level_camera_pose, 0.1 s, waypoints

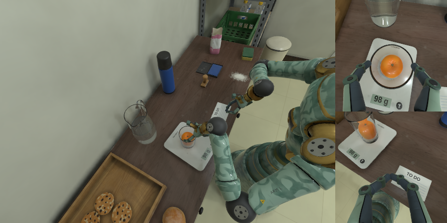R 197 629 400, -64 77 -4, -6 0 100, 0, tips 0 -6 96, 0 2 96. L 14 634 300, -55 79 27, 43 -1 90, 63, tips 0 37 97, 0 -36 97. Camera 757, -10 83 55, 99 12 0
R549657350436577496494500600000t500500500i500500500 L504658325445579527543499590063t500500500i500500500

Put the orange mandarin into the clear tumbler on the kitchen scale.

R549657350436577496494500600001t500502499i500495497 L505654324445579526543500590083t500512500i500487500
